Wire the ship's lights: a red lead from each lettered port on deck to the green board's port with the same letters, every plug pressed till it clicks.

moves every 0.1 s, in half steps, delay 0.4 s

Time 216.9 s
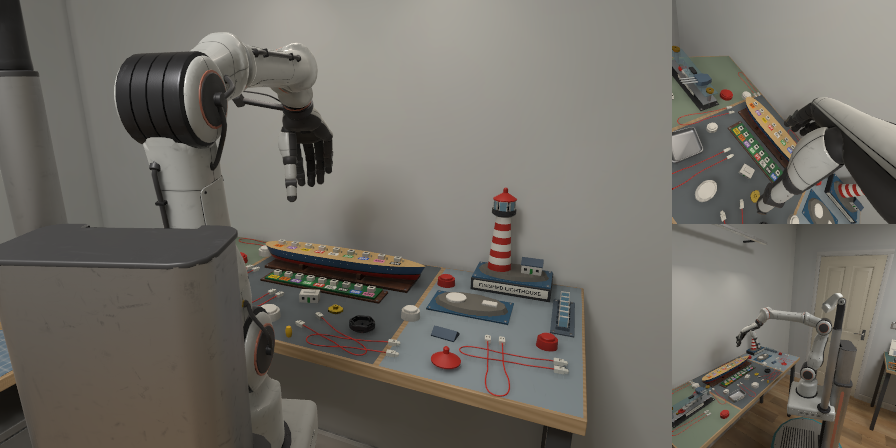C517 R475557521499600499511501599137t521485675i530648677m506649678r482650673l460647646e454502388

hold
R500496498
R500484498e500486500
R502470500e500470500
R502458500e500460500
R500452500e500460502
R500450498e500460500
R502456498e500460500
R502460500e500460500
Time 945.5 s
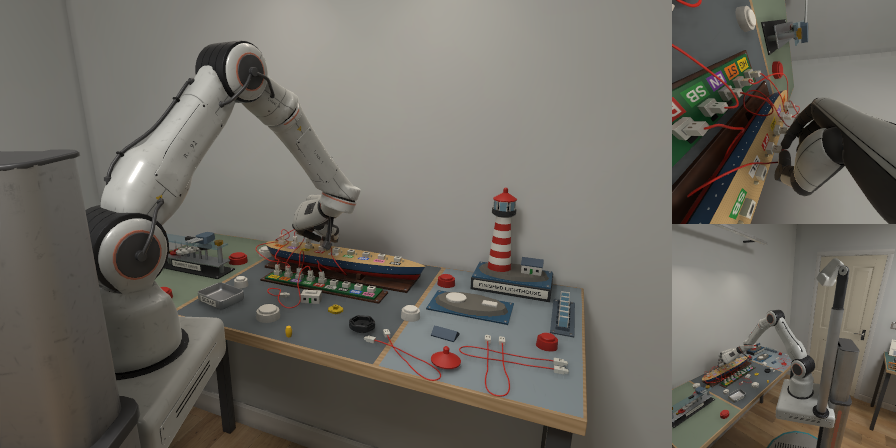C517 R487611581529569566411495544000t522554654i526579657m509562591r486559581l469559573e453493468

R500494496t501493502i499507501m500500503l500499503
R497486492t500497501i499503500m500500503r500500502l500500502
R495470490502500498500m500500503l500500502
R495456488504500496500i500499500m499500503l500500502
R493436485506500496500t500501500m499500503
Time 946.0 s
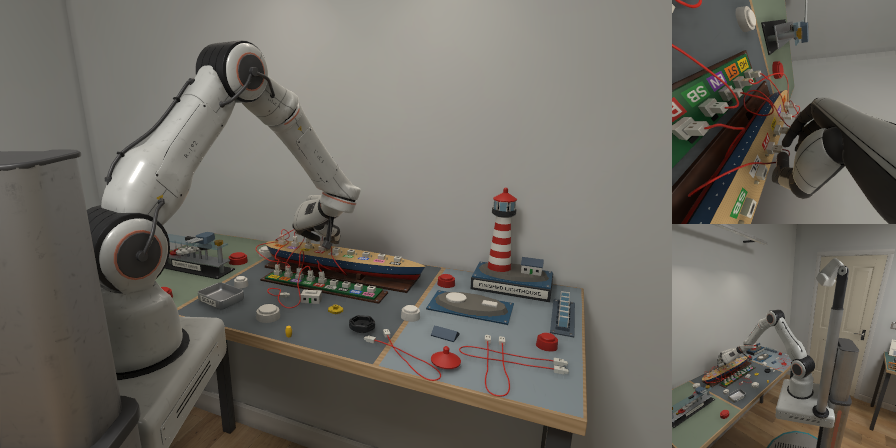C517 R487611581529569566411495545004t524548654i525585657m509561599r486557592l469557580e453493468

R492420477508502495500m500501503l501499502
R490404469510502493500
R491402457509500491500
R495436430507498489500
R499482406505498490500
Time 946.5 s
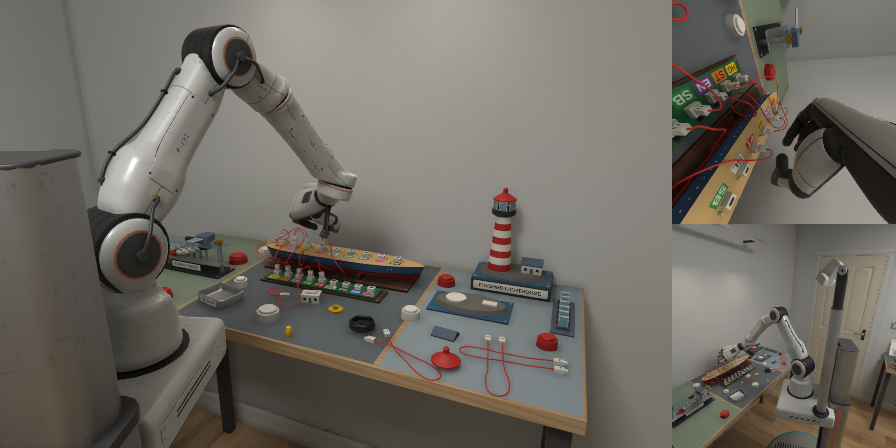C517 R486599578531566569411496545006t524547655i525587657m509561604r486557594l469557583e449487463

R501534404500498496500
R503570415494500500500
R503594432490500505500
R504600444489500509500
R503594460489502511500
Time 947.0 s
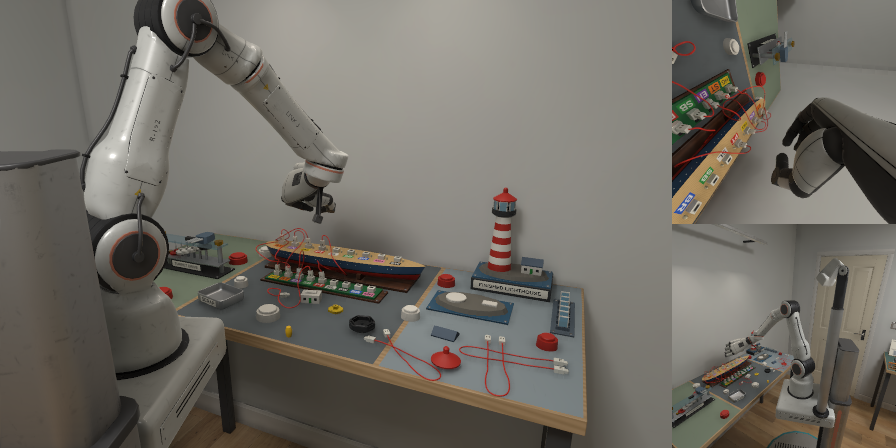C517 R484583561536558573410501544006t524547655i525587657m509562605r486557594l470556584e438475445

R500582472489502509500
R499564484490502507500
R499542492494502506500
R500520496496500504500
hold
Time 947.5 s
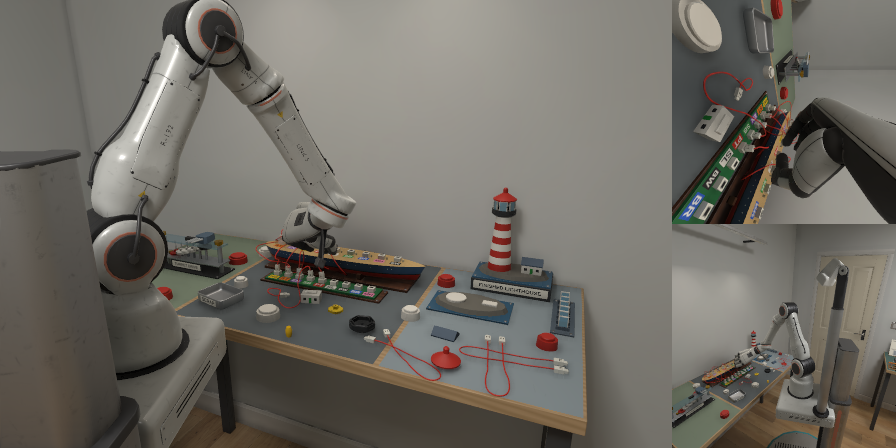C517 R485609545532566568410498544006t525547655i525587657m509562605r486557594l470556584e447479448

hold
hold
R505512512
R510522523
R510520523
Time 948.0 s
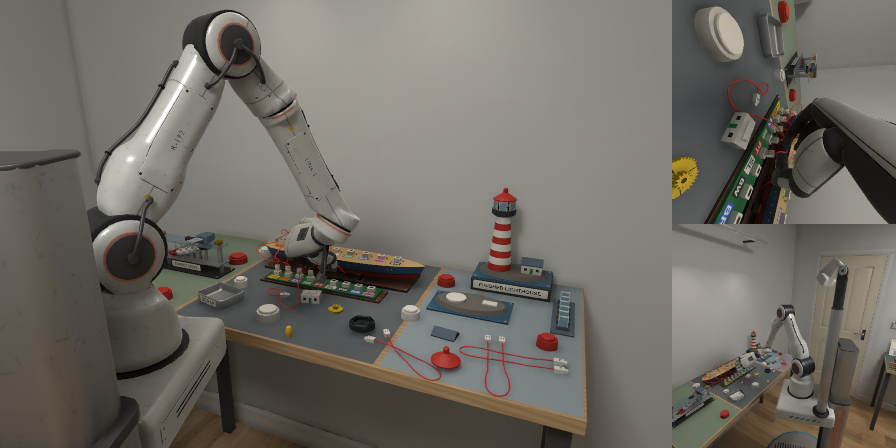C517 R485617543530569566411496545006t525547655i525587657m509562605r486557594l470556584e453484452

R507510515
R503504508
hold
hold
hold
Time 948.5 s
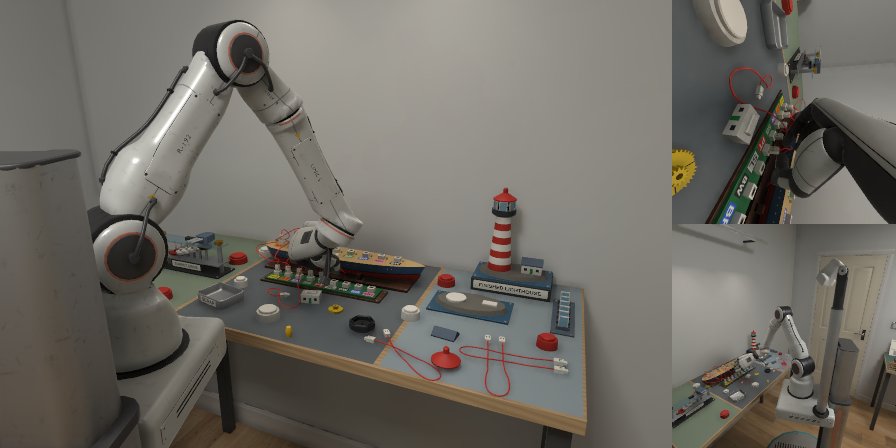C517 R487621548530570565411496545006t525547655i525587657m509562605r486557594l470556584e456487456

Rt500505500i501495500
R498500500
Ri501495500
Rt500503500i500495500
Rt500503500i500494500
R500500498t500498500i501494500
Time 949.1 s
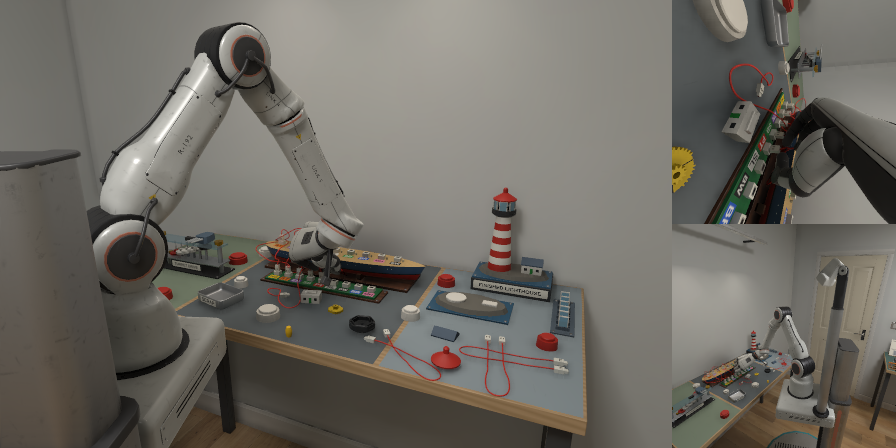C517 R487621548530569566411496545002t525550655i526584657m509562605r486557594l470556584e456488457

R500502498t500498499i501494499
R500504500i501494498
R500506500t500504498i500497498
R500508498t501511496i501492495m500500497r500501497l500500498
R500510498t502518492i503486491m500499495r500500496l501500496
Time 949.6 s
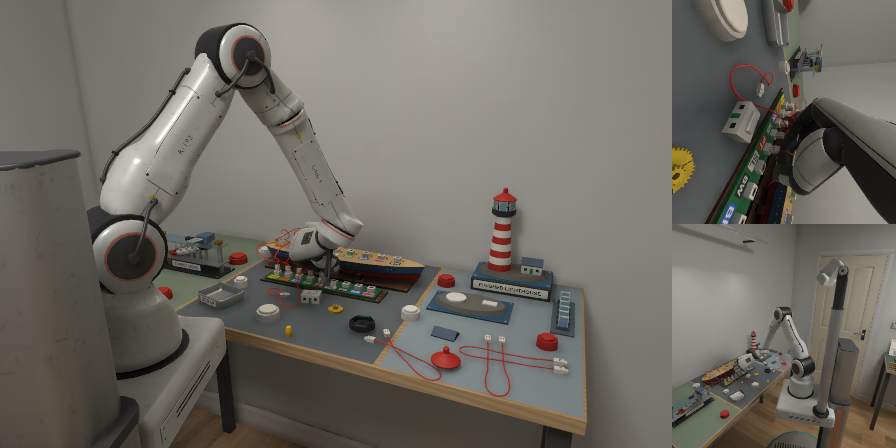C517 R487622548530569566411496545000t524552655i526577658m509562605r486557594l470556584e457488457

R500512498t503520490i504482489m500500495r500500496l501501496
R500514498m500500495r500500496l501501496
R502516496m500500496r500500496l501501497
Rm500500496r500501496l500501497
Rm500500496r499501496l500501497
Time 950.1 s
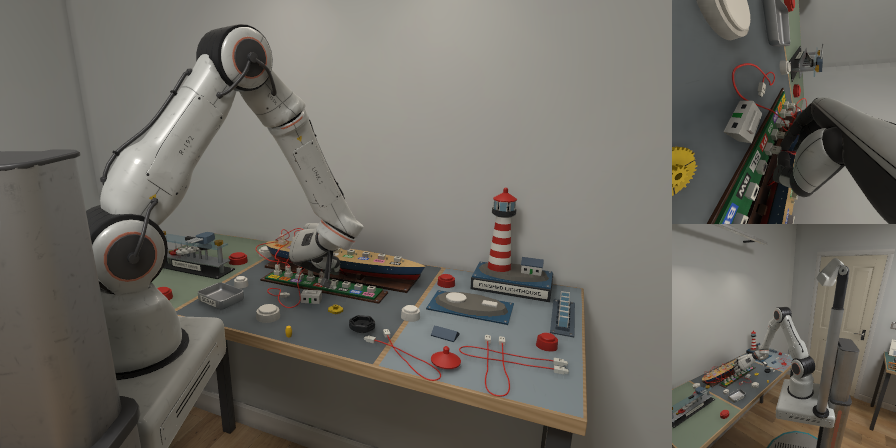C517 R487622549530569566411496545000t523552655i526576657m509561601r486557590l470556581e457488457

Rm500500496r499501496l500501497
Rm500500496r500501496l500501497
Rt504519491
R500508498t504513494i503488492m500500501r500500501l501499501
R500502498t502503498i500500497m499500507r499500505l500499502
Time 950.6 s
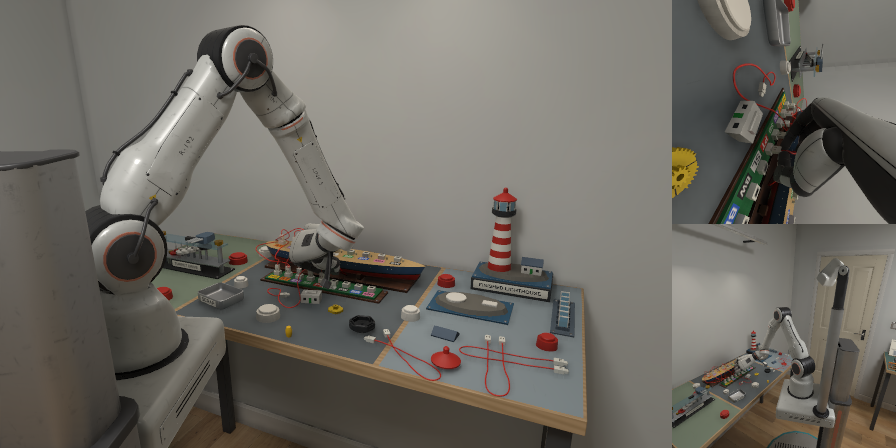C517 R487623549530569566411496545000t523552654i526577657m510562594r486558584l470558576e457489457

Rt502496500i499508499m499497509r500499511l500499506
Rt501494500i498509500m500498507r500499509l500498505
Rt501493501i499509501m500499505r500500506l500499503
Rt500497501i499508502r500500503l500500502
R498498500i499507501m500501502l501500502
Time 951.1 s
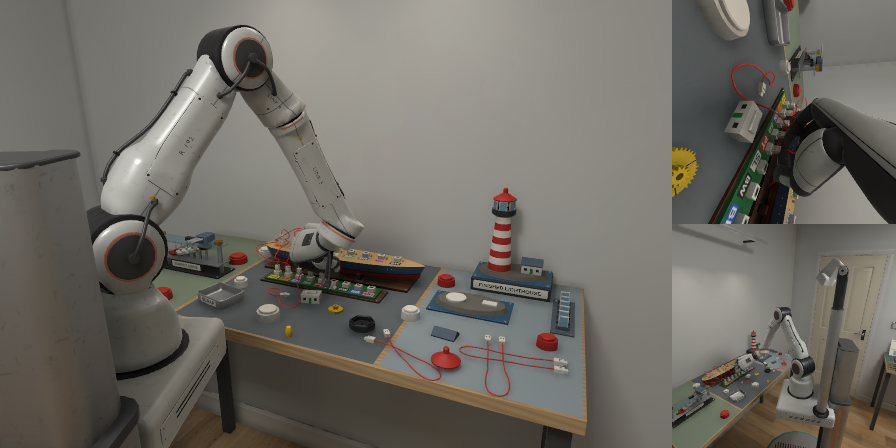C517 R487622549530570565411496545000t523553654i526578656m509561596r486558585l469558576e457489457

R500496498502500500500t500501500i499506502m500501502l501500502
R500494498m500501502l500500502
R500492498502500498500m500501502l500500502
Ri500500501m500501501
Ri500497500l501499501
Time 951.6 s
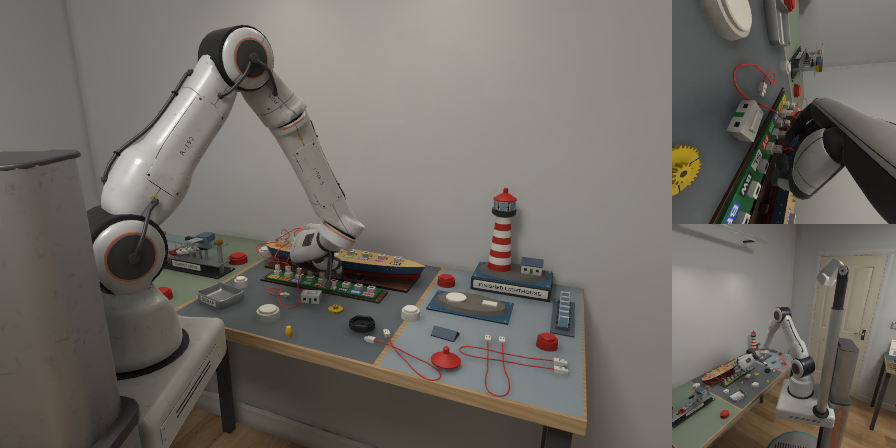C517 R487622548530569566411496545007t524546655i525588656m509560603r486557594l470556582e458489457

Ri500496499l501499501
hold
Rt500502500i501496499
Rt500504500i501495500
R498500498i501495500
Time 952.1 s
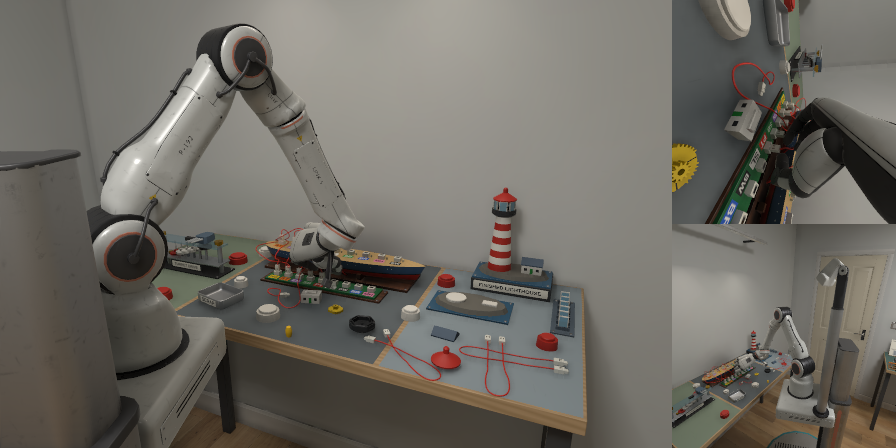C517 R487621548530568566411496545007t524547655i525589658m509561605r486557594l470556584e457488457

Rt500503500i500495500
Rt500503500i500495500
Rt500503500i501495500
Rt500504500i501494500
Rt500504500i501494500
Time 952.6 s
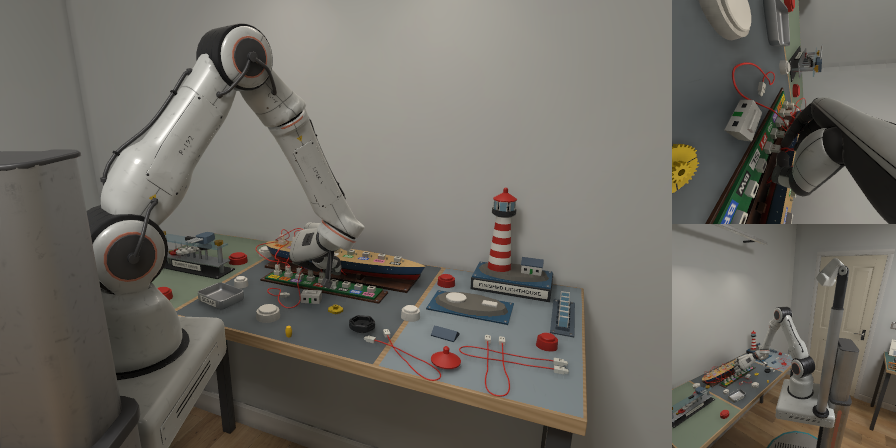C517 R487622548530568566411496545000t525551655i526583657m509561605r486557594l470555584e457488457

Rt500503498i500496498r500500499
Rt501511494i502488493m500501497r500501496l500501497
Rt502518490i503482488m500499495r500500496l501500496
Rt503521489i504480487m500500495r500500496l501501496
Rm500500495r500500496l501501496
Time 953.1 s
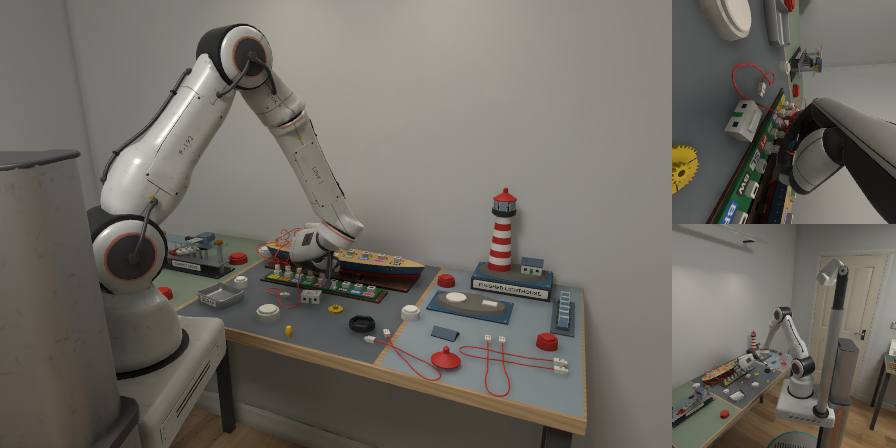C517 R487622548530568566411496545000t524553656i526578659m509561605r486557594l470555584e457488457

R500504498m500500495r500500496
R500506500t503516492i502483490m500500496r499501496l500501497
R500508500t503516491m500500496r499501496l500501497
R500510498t503518490i502481488m500500496r500501496l500501497
R500516496t502520489i500479487m500500496r500501496l500501497
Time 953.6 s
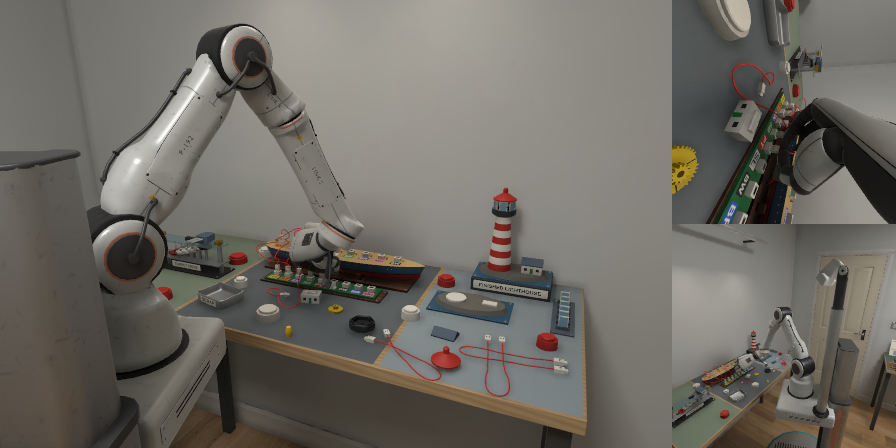C517 R487622548530568566411496545000t523554655i527578658m509562598r486557588l470557579e457488457

R500516498m500501497l500501497
R500516500500500500500i504479487m500502498r499502498
R500516500m500502498r499502498
R500516500
hold
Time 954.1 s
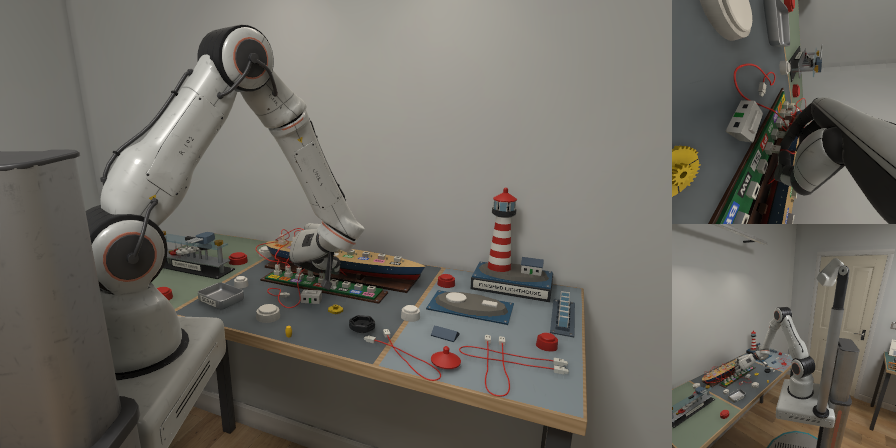C517 R487622548530568567411495545000t522554655i526578658m509562591r486558582l469559574e458489457

hold
R500508498t505518490i504482489m500500501r500501500l500500501
R500502498t504509495i502492494m500501505r500498503l501497503
R500500498t503498498i500503498m500499512r500498507l501499506
Rt502495499i499507499m499498513r500498512l501498507
R498496496t502494500i499507500
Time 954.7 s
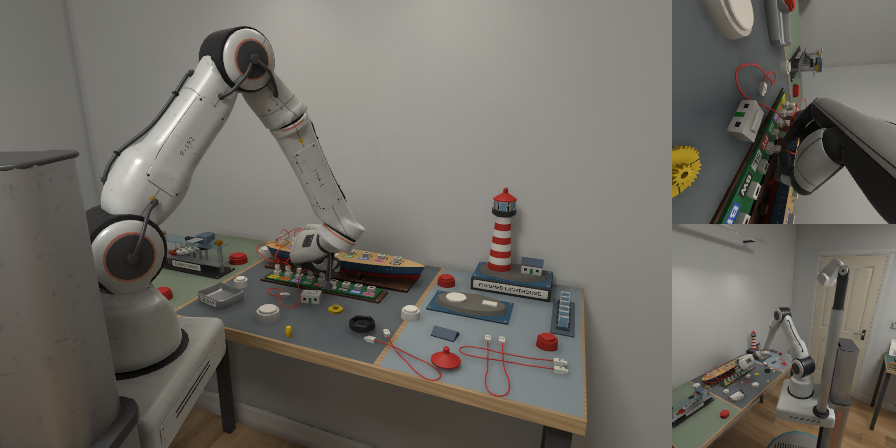C517 R487622548530568567411495545000t522554655i526578658m509564589r486560580l469559572e458489457

R496488494i499507501m500499505r500500506
R495472490502500498500m500500503l500500502
R495456486504502496500i500501500r500500501l500500502
R494434476506504494500i500498500l500500502
R497422464504506498500t500501500l501500502
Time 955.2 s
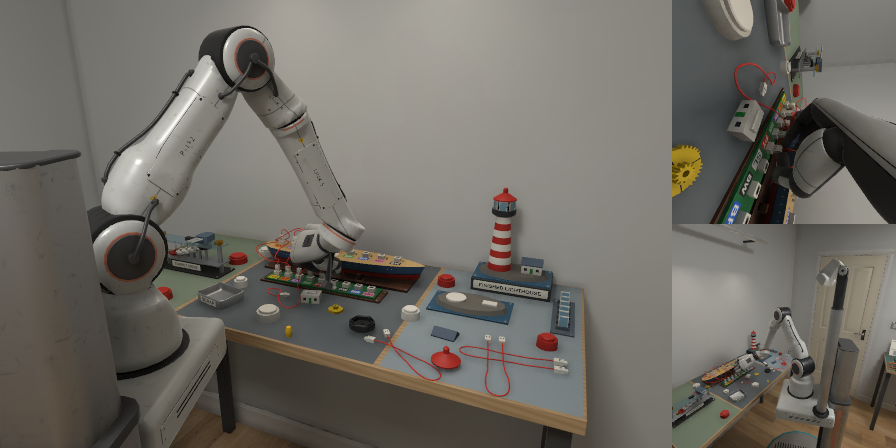C517 R487622548530568567411495545003t524549654i525584656m509562603r486557592l469556580e458489457

R510426443499516510500
R524442426492526525500
R536470417485534537500l500499501
R544500420482538548500
R546514424480540552500
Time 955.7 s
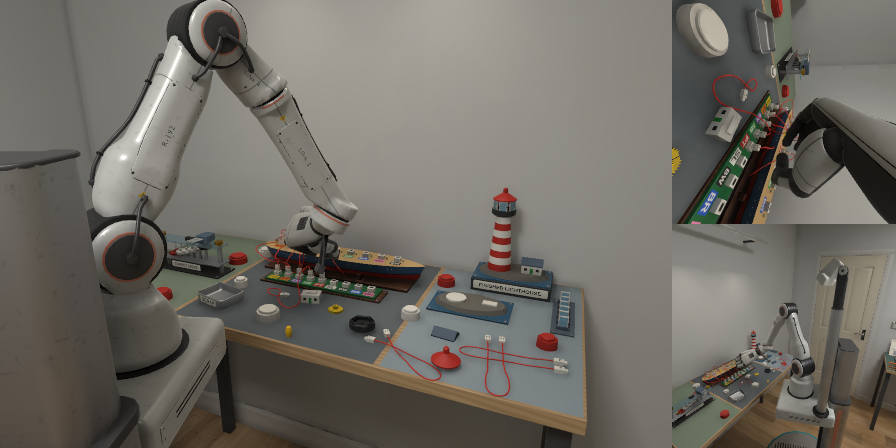C517 R487606541534566567413496548004t525548655i525586657m509562606r486557594l469556583e449480448

R546518426478540552500l501500500
R544522424476540552500
R544524424478540552500
R544526426478540552500
R544528426478542552500
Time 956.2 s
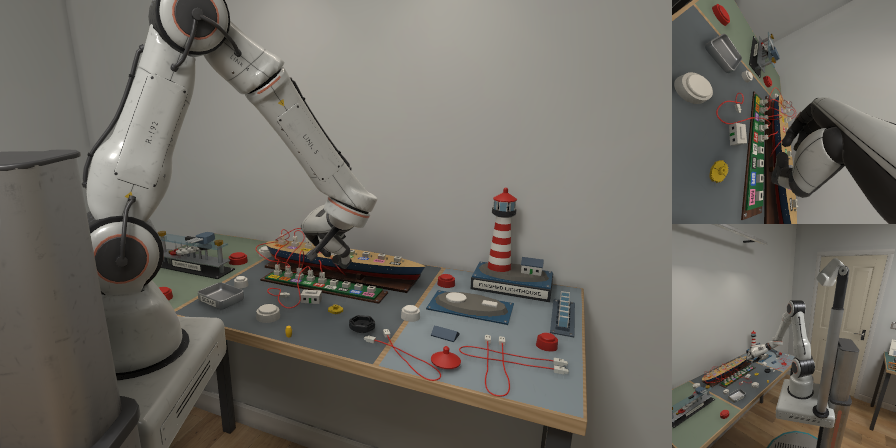C517 R496603519522586546440474576004t525549655i525586657m509562606r486557594l469555584e446475436

R542532426478542550500
R542536425478542550500
R542538425478542548500
R540542425478540548500
R537542431481536542500
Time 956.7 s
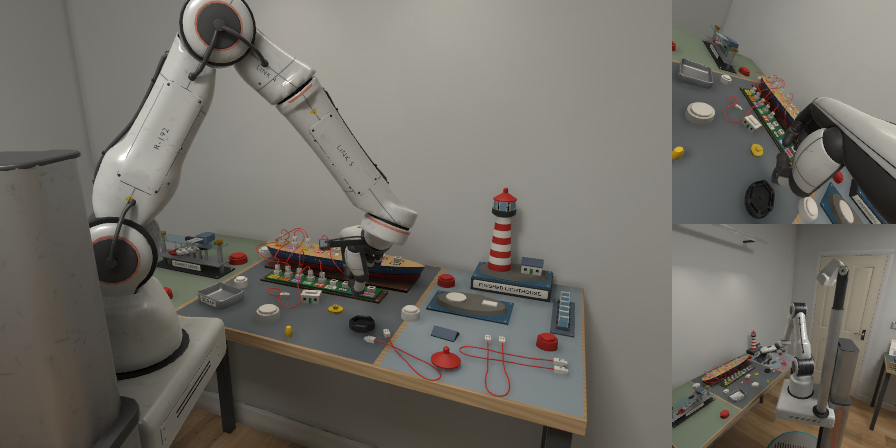C517 R506611497489596527488472595004t525549655i525586657m509562606r486557594l470555584e457480432

R531542439485532535500
R523538454488522523500
R514532471493512513500
R505520486496506504500
hold
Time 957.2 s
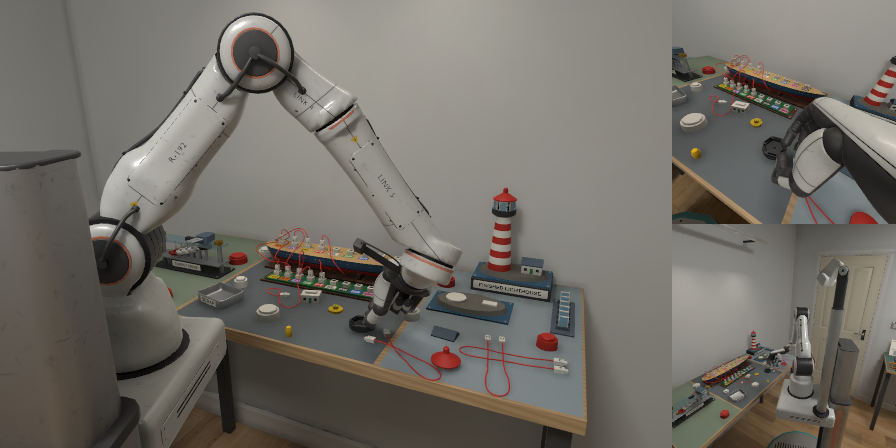C517 R515621477455587521532493595004t525549655i525586657m509562606r486557594l470555584e471489426

hold
hold
hold
hold
hold
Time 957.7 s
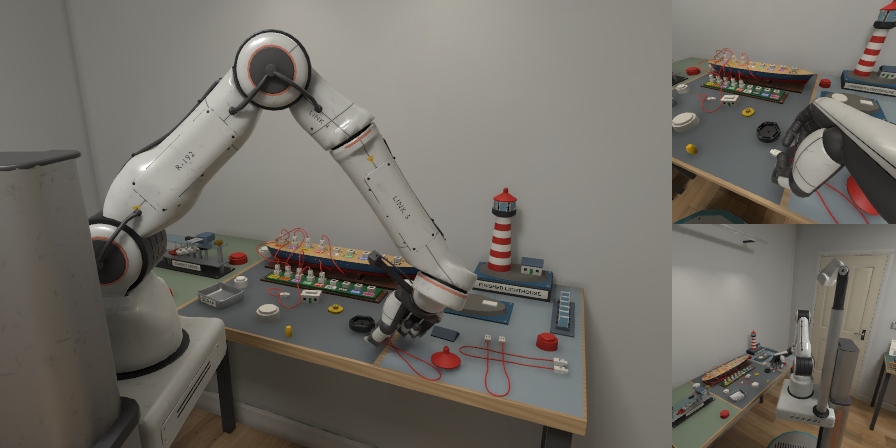C517 R517627472449583522540500592004t525549655i525586657m509562606r486557594l470555584e478494422

R498500502
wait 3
R490512505
R485522507
R485524507
R487518507
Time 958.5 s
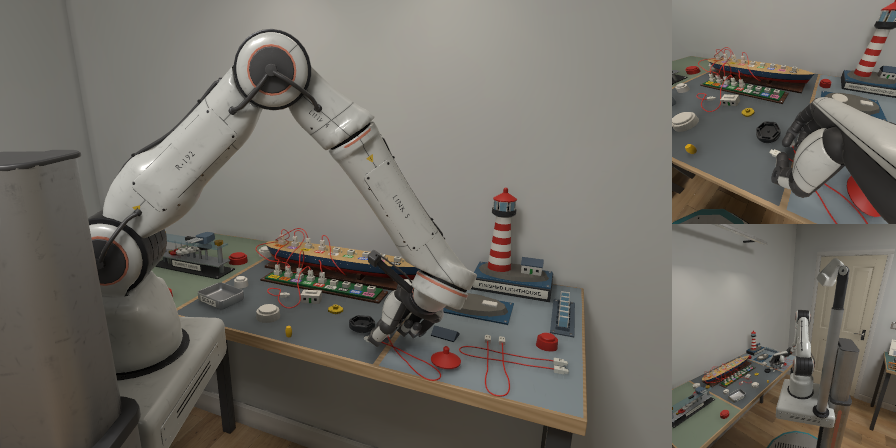C517 R517627472449583522540500592004t525549655i525586657m509562606r486557594l470555584e478494423

R490514505
R494510500
hold
hold
R496502500t499502500i500497500
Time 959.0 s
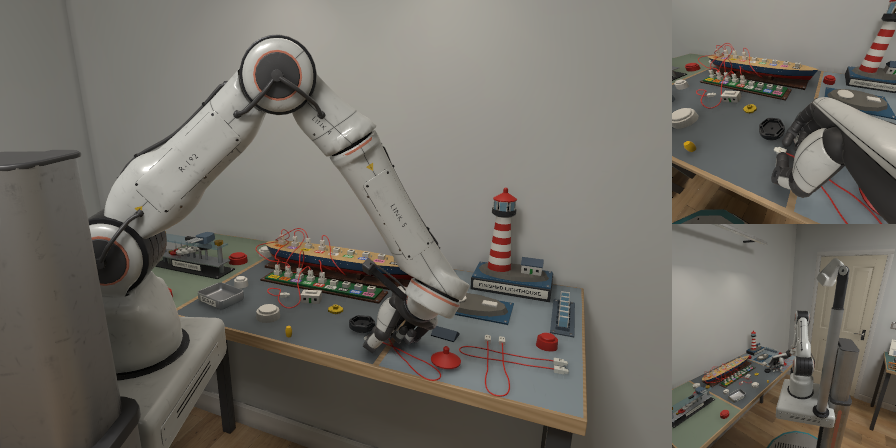C517 R515632474449583522540500592004t525549655i525585657m509562606r486557594l470555584e479496424

Rt499504500i500495500
hold
Rt499503500i500495500
Rt499500499i500499499m500500499
Rt500502498i501497498m500500496r500500497l500501497
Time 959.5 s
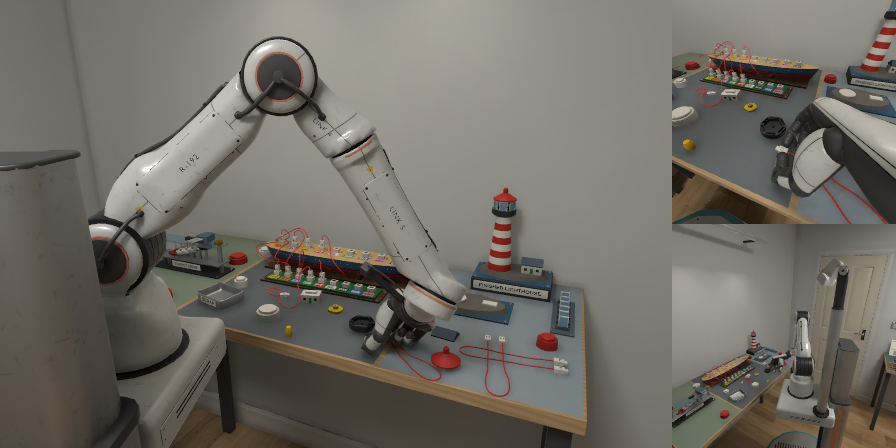C517 R514633474449583522540500592003t525549654i525584656m509562606r486557594l470555584e480496424

Rt500504498i501495497m500499495r500500496l501500496
Ri501496498m500500495r500500496l501501496
Rt500505499i501496498m500500495r500500496l501501496
Rm500500496r500500496
Rm500500496r500501496l500501497
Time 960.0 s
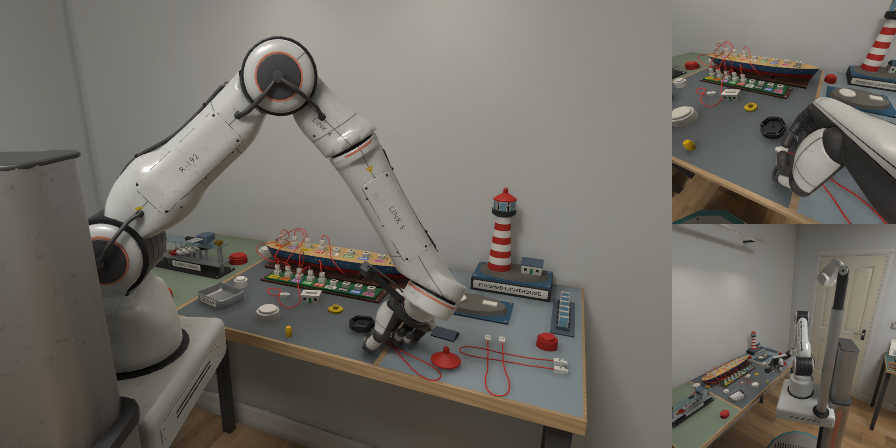C517 R514633474449583522540500592000t525551654i526581656m509562604r486557593l470556584e480496424

Ri500495498m500500496r500501496l500501497
R498492500m500500496r500501496l500501497
R498482500m500500496r500501496l500501497
R498466500m500501497l500501497
R498458500t500502499i500498499m500502498r499502498
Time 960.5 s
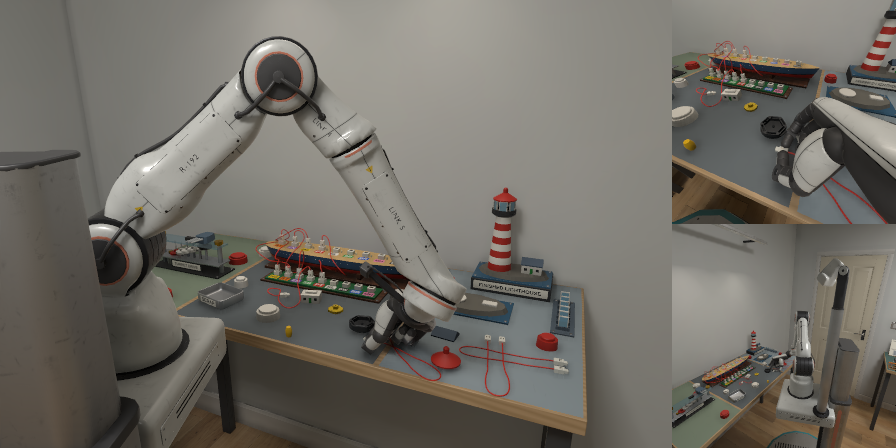C517 R514633474449583522540500592000t525552653i527580656m509561596r486557586l470557577e480496424

R498472500t500502500m500501501r499502500l501500501
R498490500r499501501
Rm500500502l501499502
Rt501502499m500500502r500500502l500499502
R498496500m500500502
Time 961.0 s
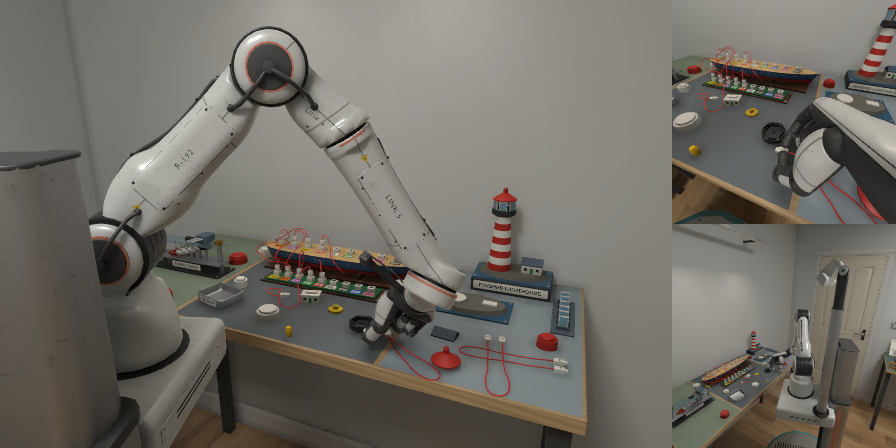C517 R514627474449583522540500592000t525552654i526581656m509563590r486559581l469559573e476493423

R498482506500500498500m500500502r500499501
R497466514502502494500
R496454530505512492500
R498450548512524493500
R497452570516538495500
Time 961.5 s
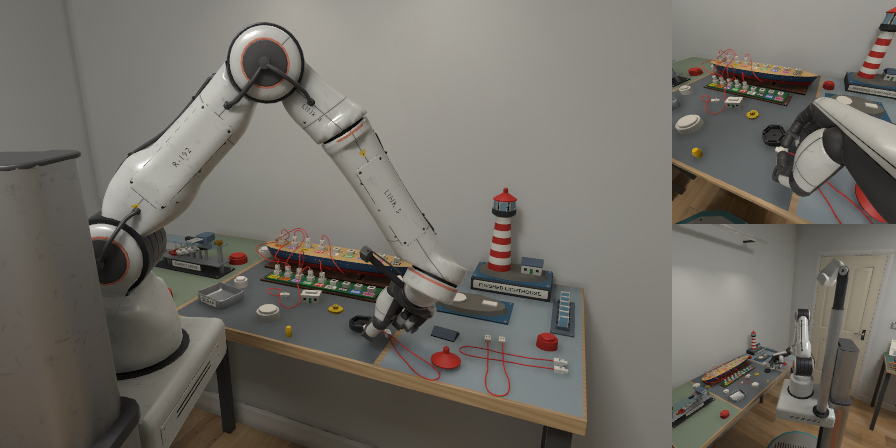C517 R514626474449583522540500592000t525552654i526581656m509563593r486560583l469558575e475492423

R499460586516548497500t501503499
R497470594514552499500i501497499m500500499r500501499
R498482598510550501500t501504498i501496498m500500498r500501498l501501499
R498494600506546504500t501505498m500501497r500501497l501501498
R498506602504544506500i501495498m500501497r500501497l500501498
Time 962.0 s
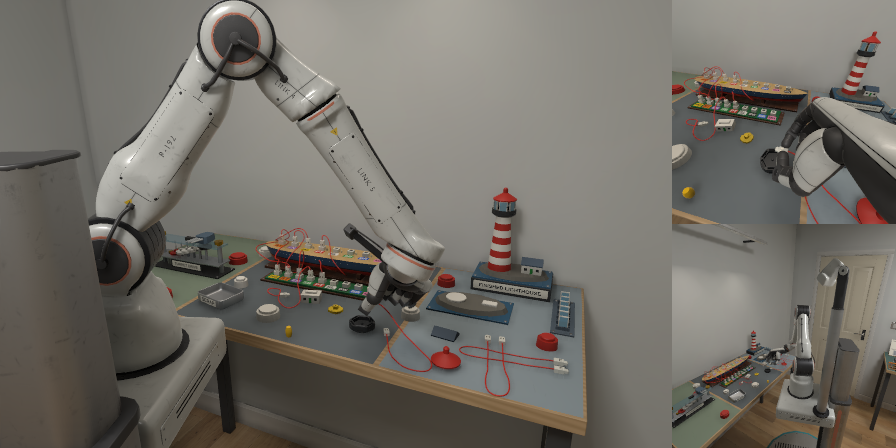C517 R515614485459584536555492583000t525552654i526581656m509563594r486559584l469558576e464483425

R498520602501540510500t501505498l500501498
R497532596499534512500m500500498r500501498
R498540580497526510500t501506498
R499544558497518508500i500494498
R501540538498510506500
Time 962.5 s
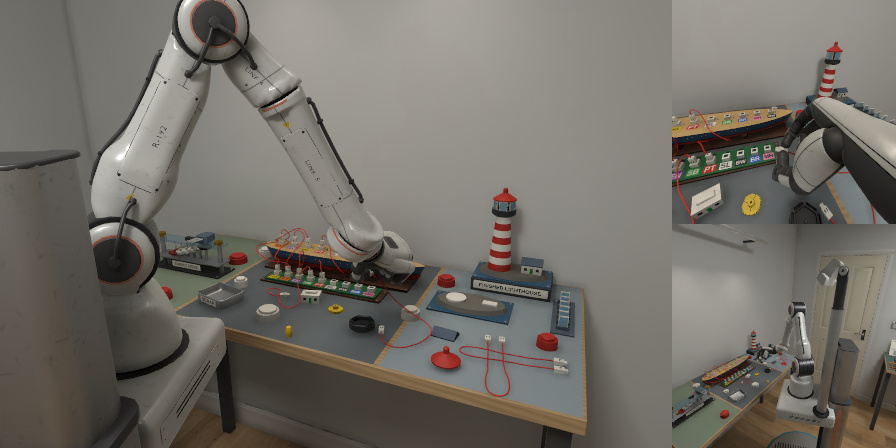C517 R516610513478580556586489550000t525552654i526581656m509564591r486560581l469559574e453478436

R502534520498504502500
R500520506
Rt501505498i501495497
R500498498500500500500t501503499i501497498
Rt500502499m500500503r500499502l501499502
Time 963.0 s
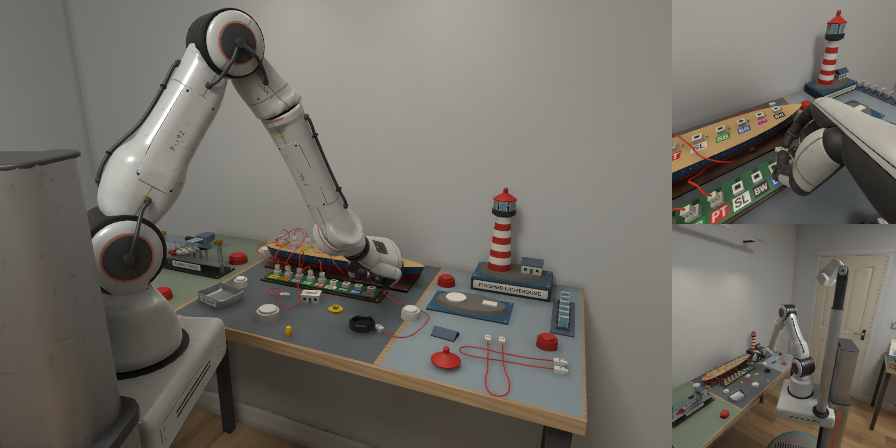C517 R516621533481580557595499532000t525553654i526580657m509564589r486561580l469560572e456484450

Ri500498499m500499504r500499503l501499503
Rm500499504r500499503l501499503
Rl501499502
hold
hold
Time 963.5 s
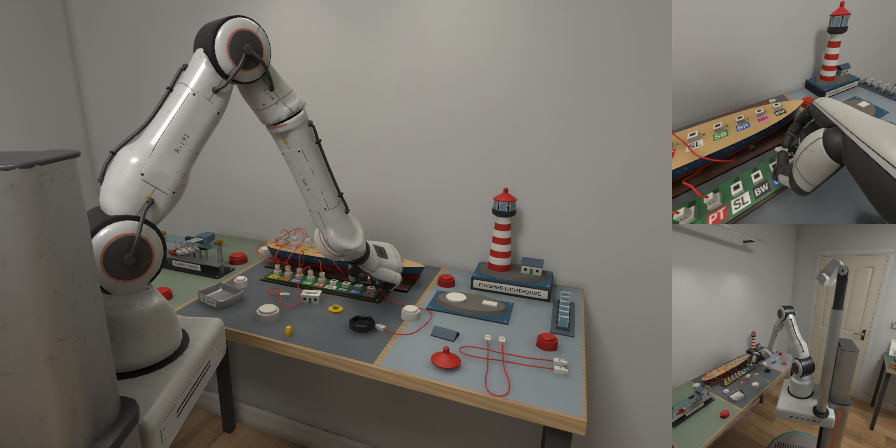C517 R517624533481580557595500531000t525552655i526580657m509564590r486560580l469559573e457486451

hold
R500506498
R500516498
R500516498
R498512500t501503499m500500502r500500501
R498508500
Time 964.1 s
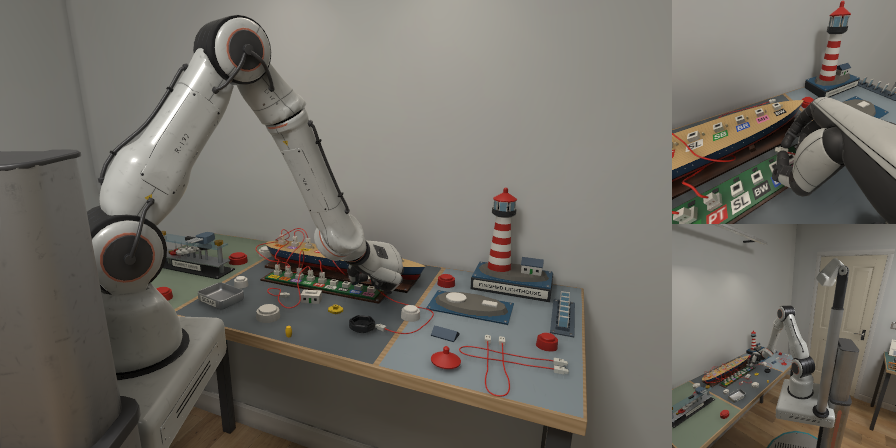C517 R517624533481580557595500531000t525552655i526581657m509562593r486559583l470558576e457486452

R498508498
R500510496498500500500i501497498
R500512498500500500500t500503499i501496498m500500499r499500499
R498510498508500503500t499504499m500501497r499501498l500501499
R498508496519500507500i500496498m500501496r499501497l500501498
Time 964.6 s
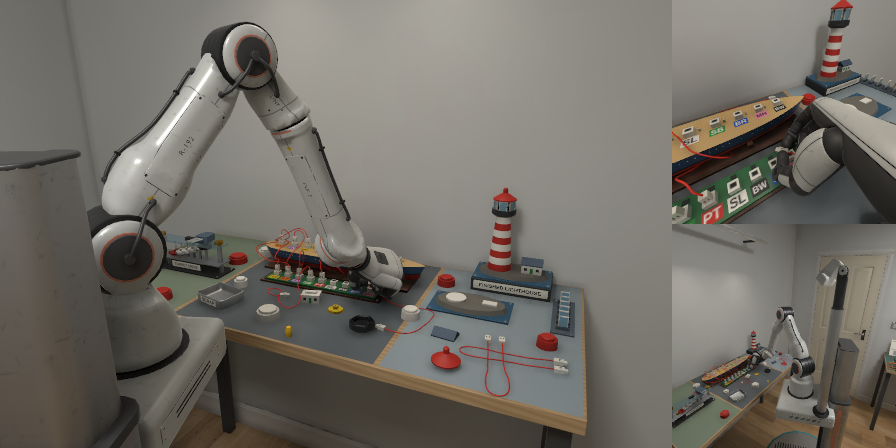C517 R517628533481580557595500532000t525552654i526581657m509562595r486559584l470558576e460488453

R500508496523500508500t499505498i500495498r500501497l500501497
R498506496523500508500t500506498m500501497r500501497
R498506496515500507500t499506498i501494498
hold
hold
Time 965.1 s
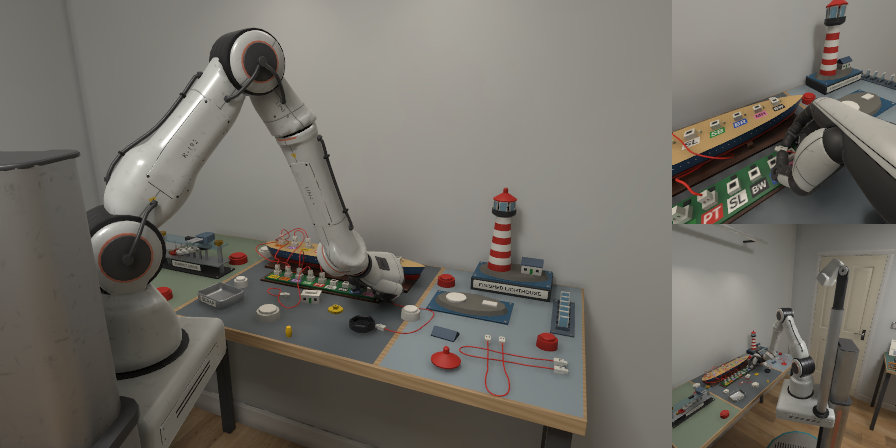C517 R517628534479574563595499532000t526552654i526580656m509563592r485560582l469559574e463490453

R498502498t499508497i501492497m500499501
R498500498t500516493i503485492m500499502r500500502l501499501
Rt502524487i505477486r500500501
Rt502525486i505476485m500501500l501500500
Rm500501499r500501498l500501499
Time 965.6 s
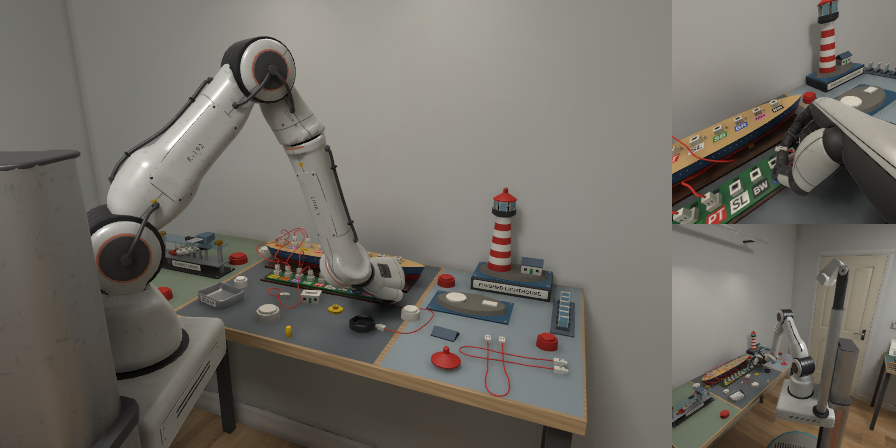C517 R517628534477568569595500532000t526552654i526580656m509564589r486561580l469559573e467493453

hold
R498498498m500500499
R498492498
R498484498t502523487i504477486m500500499
R500472498t502519490i503481489m500501498r499501498l500501499
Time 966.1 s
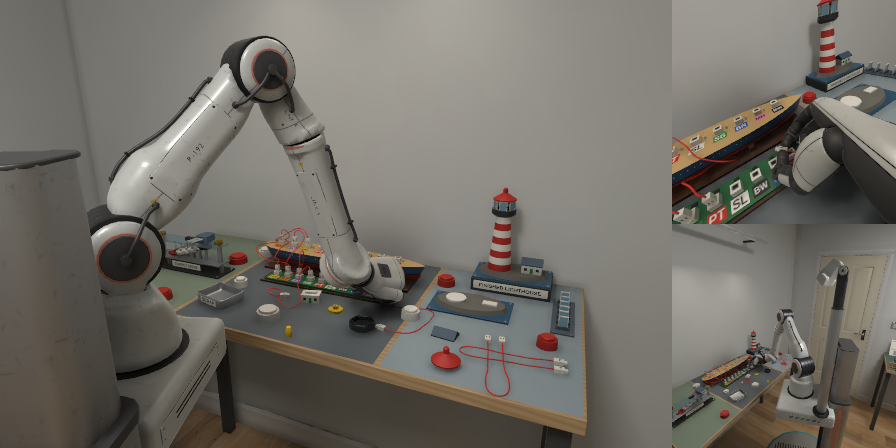C517 R517628534477568569595500532000t526553654i526580656m509564590r486561580l469559573e467493453

R498462498502500498500t502515493i502485492m500501497r499501497l500501498
R494452500503498492500t501511495i500488494
R490438503503488482500m500499500r500500499l501500500
R487426507500476470500t502513494i503487493r500500501
R483432507495468460500t502515492i503485491m500499502l501499501
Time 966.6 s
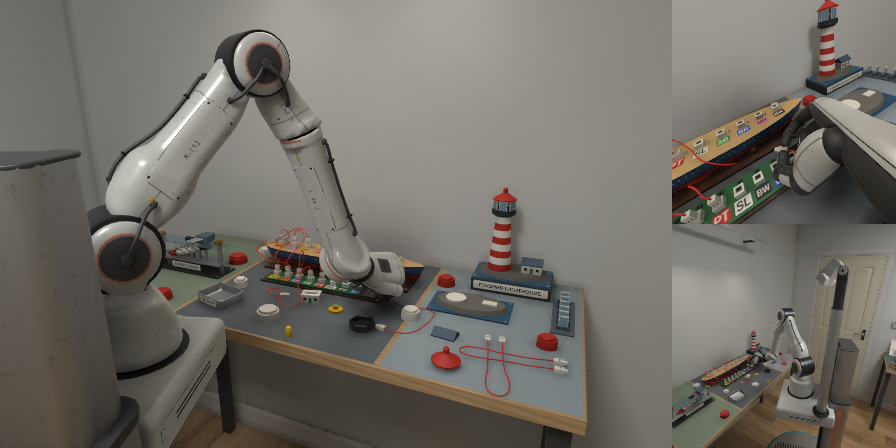C517 R517624533477568570595500531000t525553654i529580657m509565588r485562579l468560572e465491452

R481442510492462452500t503518491i503482490
R479452510492458450500t503520489i504480488
R479462510492458450500t503523488i502478486l501500501
R479470510492458450500t504525486i501476484
R479476508492460452500
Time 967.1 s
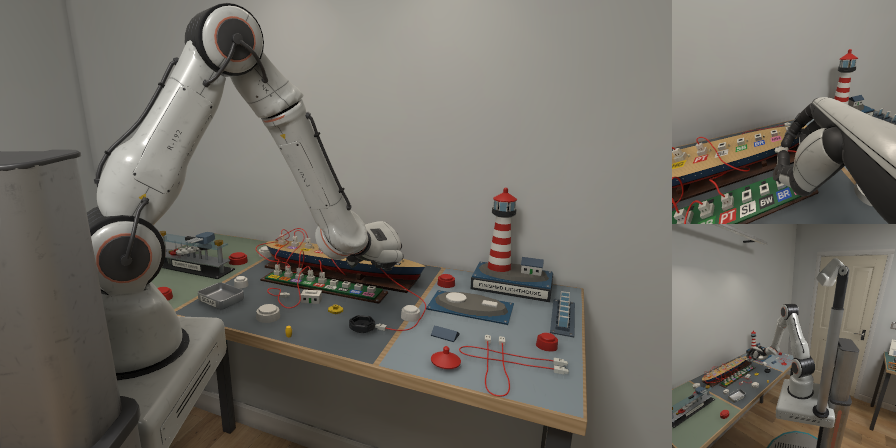C517 R514607535483575564584476549000t524553654i526580657m509564588r485562579l468560571e456482446

R479480508492458450500
R479484510492458450500
R479488510494458452500
R479494508494458452500
R476498506494458452500
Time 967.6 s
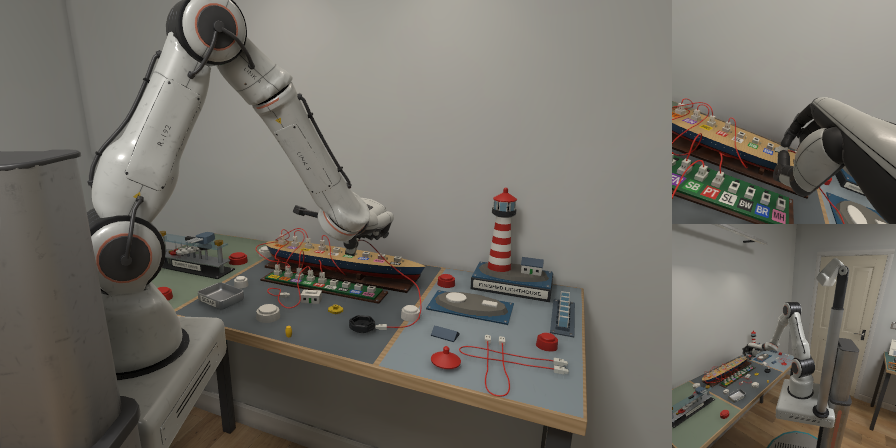C517 R509599537499585553540452578000t524553654i527580657m509564589r485562579l469560572e450479442

R477502508496456452500
R477508508496456454500
R476514506496454454500
R476518506498454454500
R478524506501452456500
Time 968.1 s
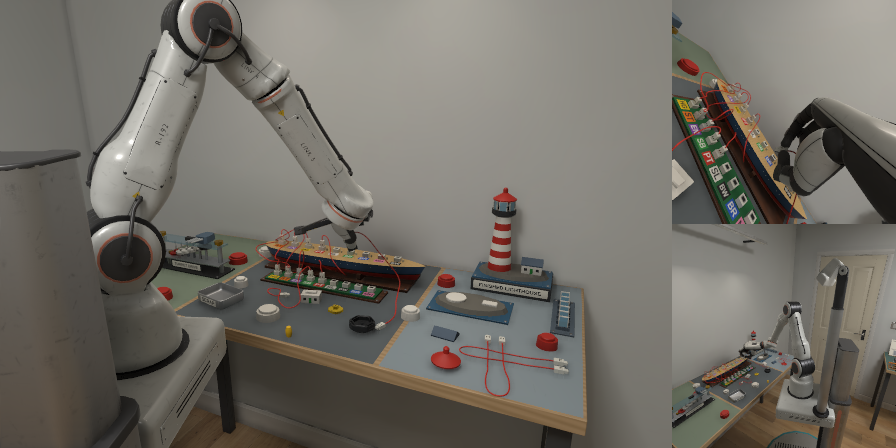C517 R505597539520584551481453586000t524553654i527580657m509564589r485562579l469560572e448478442

R478536504501452460500
R478548506501452464500
R480562506500460472500
R484570505499470484500
R490560503498484496500
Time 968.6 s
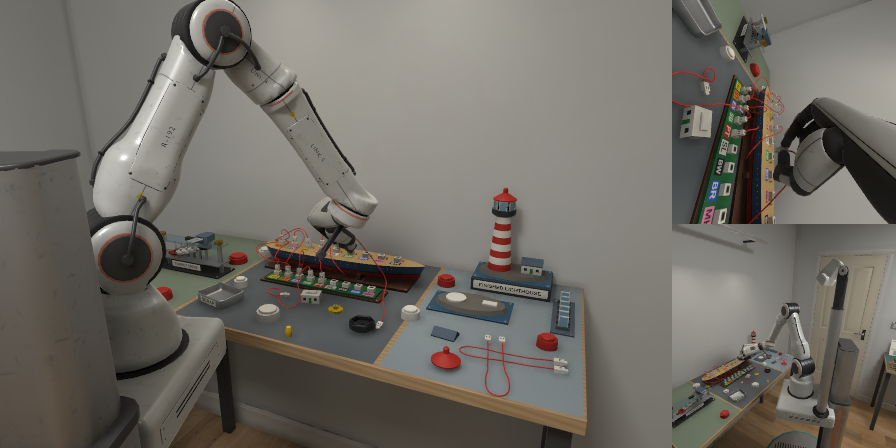C517 R499602542531573561429475566000t524553654i527580657m509564589r485562579l469560572e451480445

R496544500496496502500
R498520498496500502500
R498504498t505523488i504477486
Rt504519490i503481489m500501499r500500499l500500499
Rt504515493i502485492m500501497r500501497l500501498
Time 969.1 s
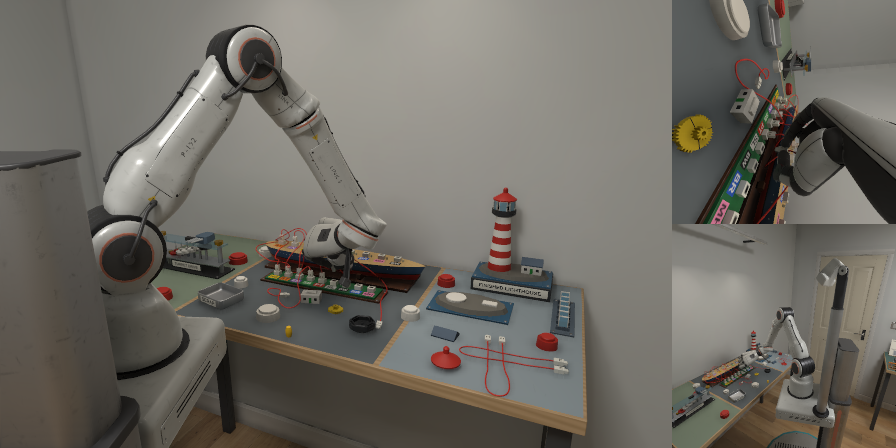C517 R495618544525568569410490543000t524553654i527580657m509564589r485562579l469560572e461489453

Rt503511495i501489494m500501498r500501498l500501499
Rm499500500l501500500
Rm500500502r500500501l501499501
hold
hold
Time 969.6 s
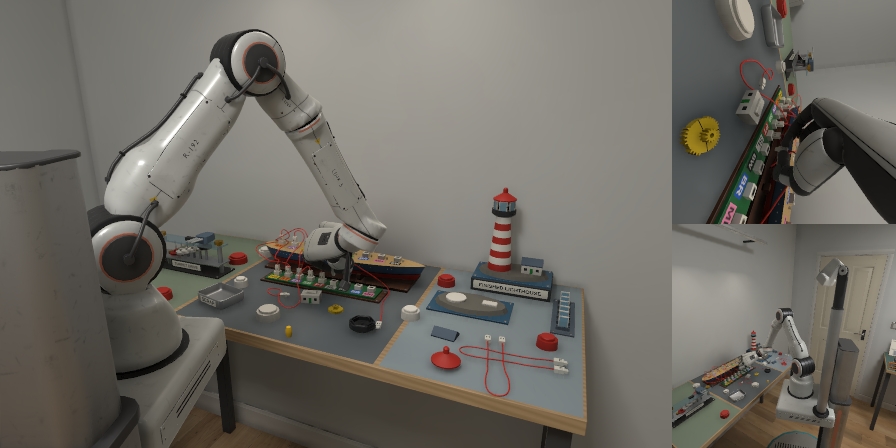C517 R495620544524569568410489543000t525553654i526580657m509565587r486562577l468560570e463491454

R500504498504502502500
R500508496510502501500
R500510496512502501500t502513494i502487493m500499501r500499501l501500501
R500510496510504503500t502512495i502489494
R500510496508504503500
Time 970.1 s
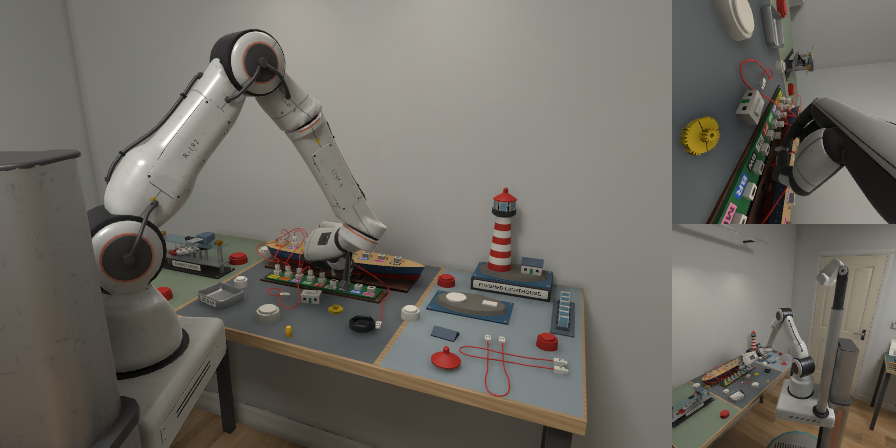C517 R495620544524569568410489543000t525553654i526580657m509565588r486562578l468560571e463491454

R500506496508502501500
R498506498
R498504500
R498502500
R498502496t501513494i503487493
